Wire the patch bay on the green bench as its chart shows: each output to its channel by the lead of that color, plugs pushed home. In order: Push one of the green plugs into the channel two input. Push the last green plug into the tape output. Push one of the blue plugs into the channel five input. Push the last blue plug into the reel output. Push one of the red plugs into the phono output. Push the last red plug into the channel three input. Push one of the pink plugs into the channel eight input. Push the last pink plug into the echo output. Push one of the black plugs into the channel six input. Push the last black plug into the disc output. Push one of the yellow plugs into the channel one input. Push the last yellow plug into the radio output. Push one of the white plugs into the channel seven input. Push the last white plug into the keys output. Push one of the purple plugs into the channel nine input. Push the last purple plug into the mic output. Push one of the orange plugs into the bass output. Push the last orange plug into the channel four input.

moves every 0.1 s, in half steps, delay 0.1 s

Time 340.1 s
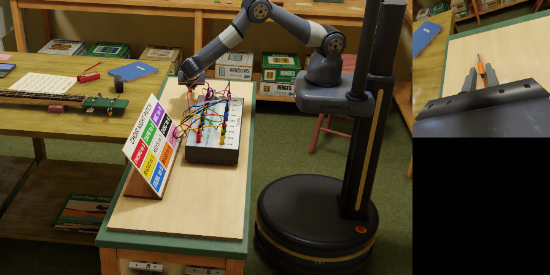C530 R490739783500564576600500501023e550645756

R498524510
R501516504
R502506500
hold
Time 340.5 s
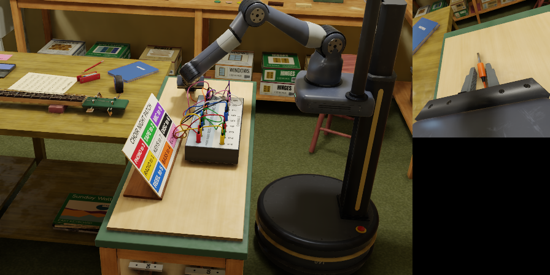C530 R489744785499564577600500501023e549648756

hold
R501498502500502500476
hold
hold
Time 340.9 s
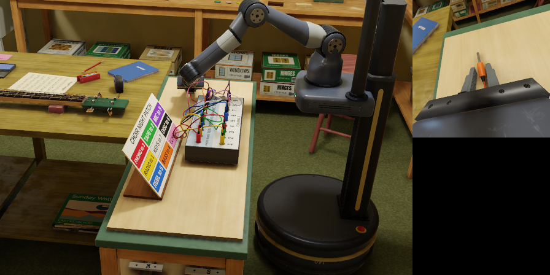C530 R489744784500564577600500500016e549648756

hold
hold
hold
R502486500
R504470499499500504500
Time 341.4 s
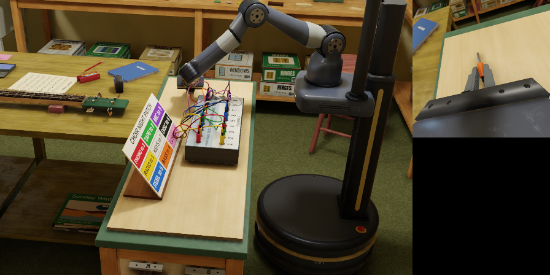C530 R489743784500564577600500500013e549648756

R507446489498502510500
R509426479496504516500
R512406466494506525500
R517396455492508533500
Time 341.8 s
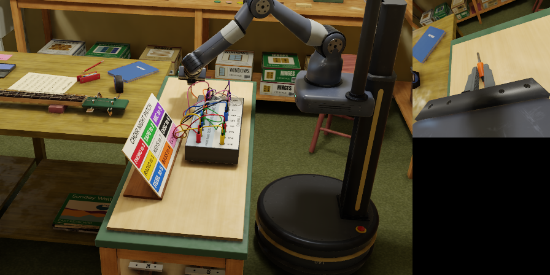C530 R491731781496566575600509498013e554639756

R519394445489510539500
R521400437486510542500
R525406430481512545500
R526410422479514546500
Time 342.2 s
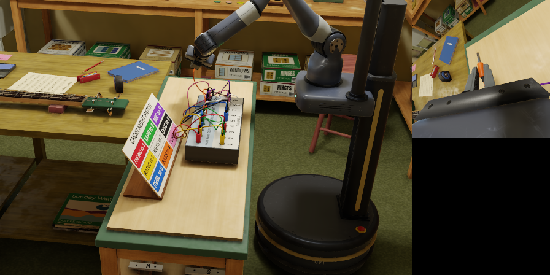C530 R495707766478569569590542487013e572617753

R529420412475514546500
R532432405471514545500
R534442397467516544500
R535454393464516541500
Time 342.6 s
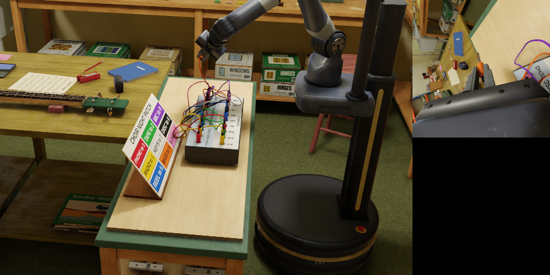C530 R502692745461572558569564467013e587607751

R536470387460516540500
R537484385457518535500
R535496385455518533500
R534506389454518530500
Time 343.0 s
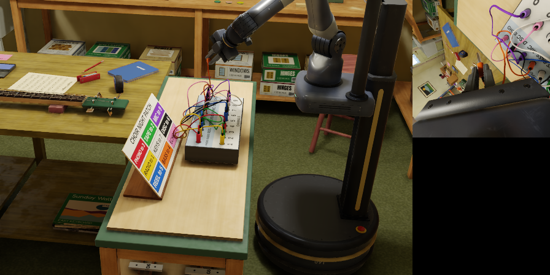C530 R509687723449574543547566442013e595605748

R536516391449518527500
R534524399447518523500
R531532402448518519500
R530542408447518514500
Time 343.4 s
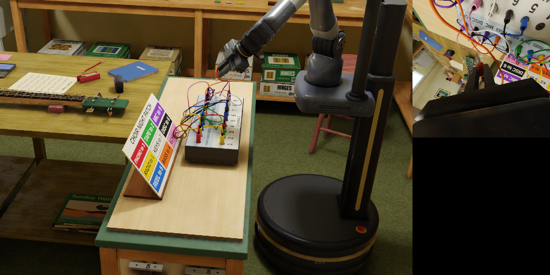C530 R516691700439575523526547415013e600605743

R528550414446518510500
R526558424447516506500
R520562439456514504500
R516564459467510501500
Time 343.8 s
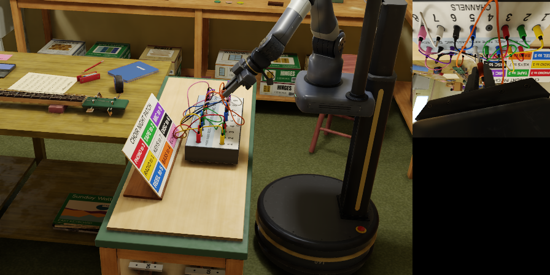C530 R522705680435576501510510401013e600609734

R508554475480506499500
R505542489490502500500
R502524499
R501510502498500500500
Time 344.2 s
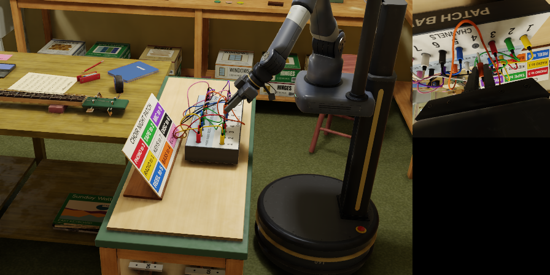C530 R523714676435576495507500400013e597612730

R501502502
hold
hold
R500498502
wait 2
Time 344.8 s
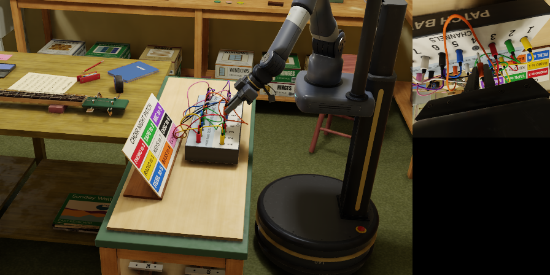C530 R523715676435576495507499400013e597613730

hold
R501504504
R503508507500500502500
R501510506
R501508504
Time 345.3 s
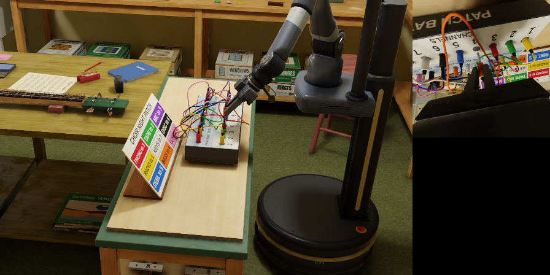C530 R523716677435575495507499400013e597613730

R501508502
R501506502
R501506502
R501508502
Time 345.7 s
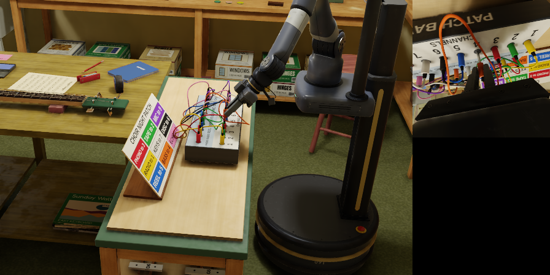C530 R523718677434575495507499400013e596614729

R500508502
R500508502
hold
hold
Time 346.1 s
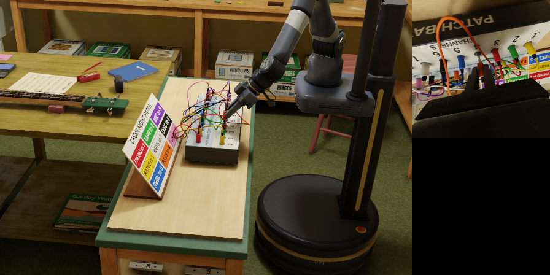C530 R523720677434575495507499400013e596615728

hold
R500506502
R501516502
R501522502
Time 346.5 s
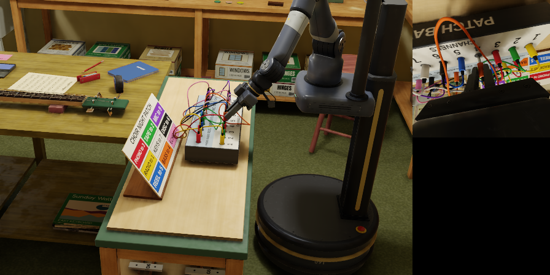C530 R523721677434575495507499400013e595615728

R501524502
R500526502
R500528502
R500536502
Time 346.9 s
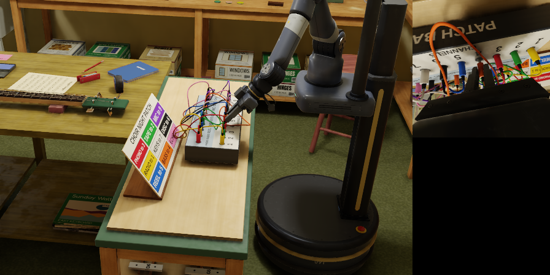C530 R524724677433574495507499400014e594617726

R500540502
R500536502
R500532502
hold
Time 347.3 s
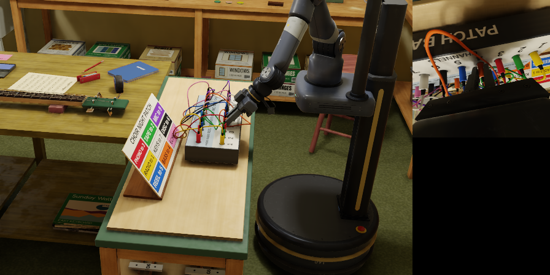C530 R523727677433574495507499400013e593618725

R501528502
hold
hold
R501520502
R501512502
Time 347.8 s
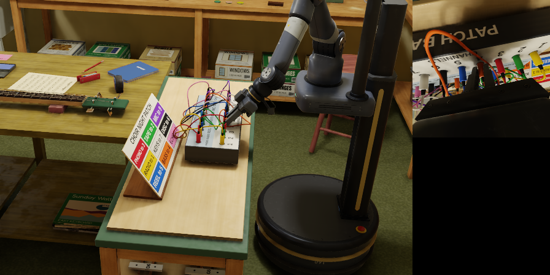C530 R523727677433574495507499400013e594619725

R501504502
R501498502
R501496502
R501494502
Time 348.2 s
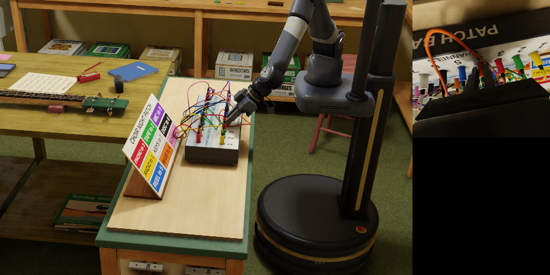C530 R523727677434575495507499400013e594618725

hold
hold
R501496502500500500510
R501498502
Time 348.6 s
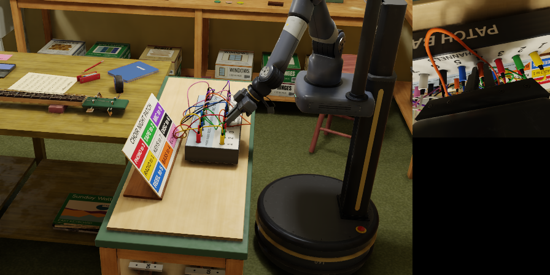C530 R523727677434575495507499400014e593618725

hold
hold
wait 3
R510490502
R520476503
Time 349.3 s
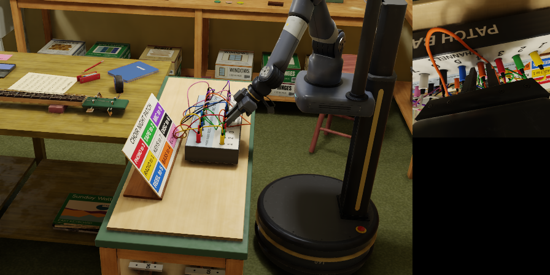C530 R523726677434575495507499400023e593618725

R536450504
R550428505
R564410507
R570400506
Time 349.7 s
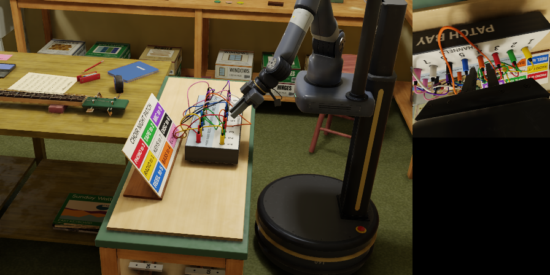C530 R532714678434575495507499400023e604608733

R567394503
R559394501
R554402498
R548414497
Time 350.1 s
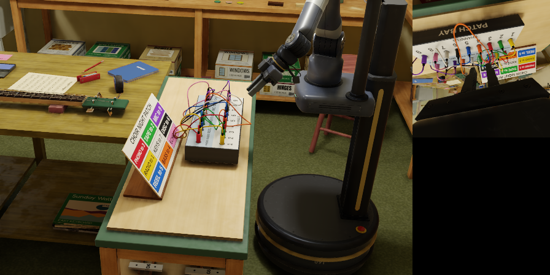C530 R546692678434575495507499400023e616599746

R537436498
R527458500
R515476499
R508488500
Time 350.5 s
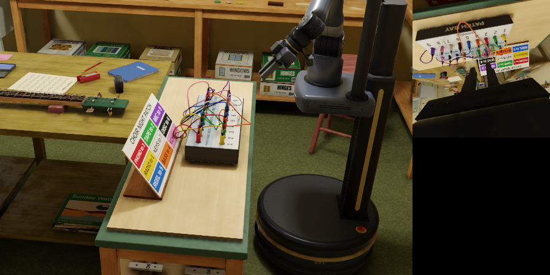C530 R554680677434575495507499400023e620596751

hold
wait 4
R499500504
hold
hold
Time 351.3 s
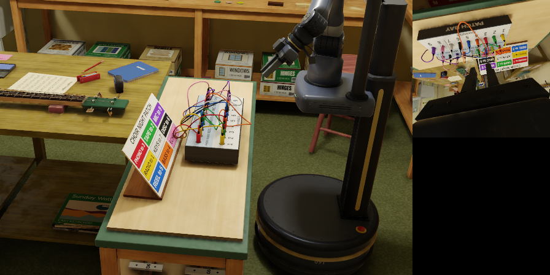C530 R554679677435575495507500400023e620596751

hold
hold
hold
hold
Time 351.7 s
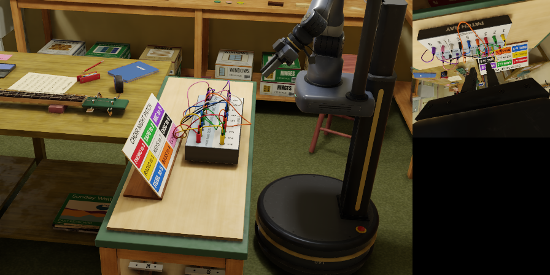C530 R554679677434575495507499400023e620596751

hold
R500500502
hold
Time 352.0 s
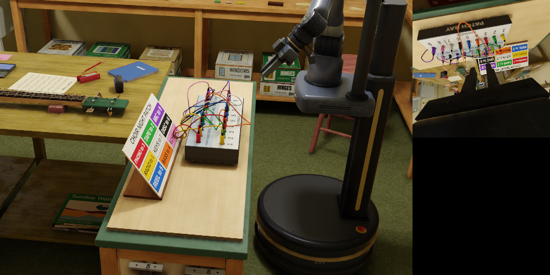C530 R554679677434575495507499400023e620596751

hold
R500498502
done
